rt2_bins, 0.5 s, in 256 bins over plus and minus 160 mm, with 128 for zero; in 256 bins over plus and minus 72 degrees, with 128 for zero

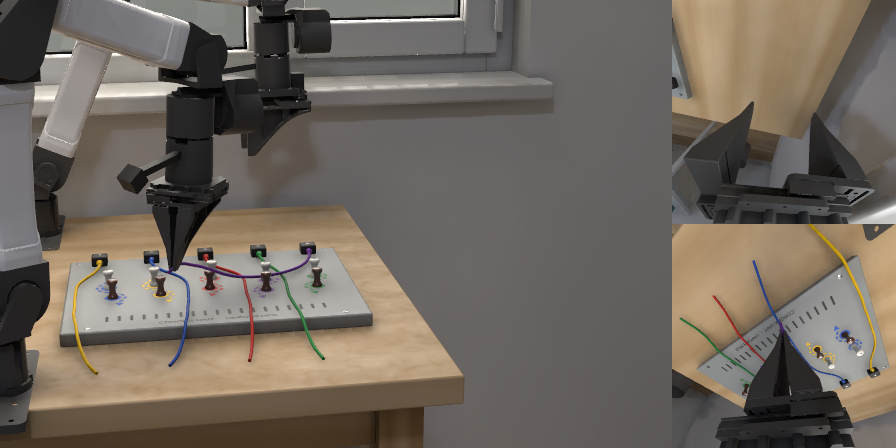R 257 -188 877, -6 -3 -100, -92 40 5, 2. L 397 294 911, 1 -5 -100, -3 100 -6, 75. Camera 224 -1475 1290, 17 95 -28, 98 -18 0

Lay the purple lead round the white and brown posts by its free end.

0 163 90 84 130 129 144 255 128 128 128 128 128 128 0
